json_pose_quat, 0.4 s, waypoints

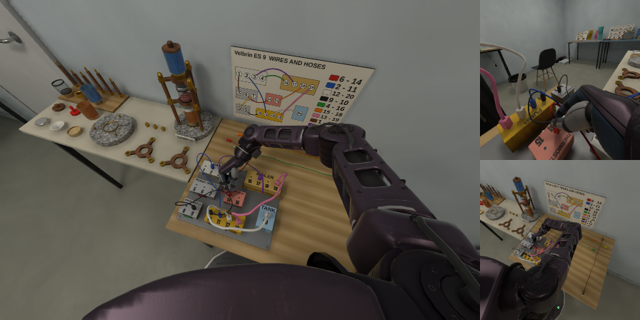R 365 8 83, -71 1 -70, 1 100 0, 0, tips 13 33 105, 14 46 106, 6 36 62, -8 34 56, -18 32 50. Base. Head -5 57. Camera 120 -8 646, 54 -4 -84, -8 -100 0
{"arm": {"position": [0.365, 0.008, 0.083], "rotation": [0.386, -0.004, -0.923, -0.001], "gripper": 0.000, "thumb": [0.013, 0.033, 0.105], "index": [0.014, 0.046, 0.106], "middle": [0.006, 0.036, 0.062], "ring": [-0.008, 0.034, 0.056], "little": [-0.018, 0.032, 0.050]}, "base": [0.000, 0.000, 0.000], "head": [-0.084, 0.999]}

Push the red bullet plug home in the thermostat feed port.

{"arm": {"position": [0.364, 0.005, 0.070], "rotation": [0.385, -0.005, -0.923, 0.000], "thumb": [0.015, 0.057, 0.094], "index": [0.018, 0.021, 0.094], "middle": [0.006, 0.036, 0.058], "ring": [-0.008, 0.034, 0.052], "little": [-0.018, 0.032, 0.048]}, "base": [0.000, 0.000, 0.001], "head": [-0.086, 0.999]}
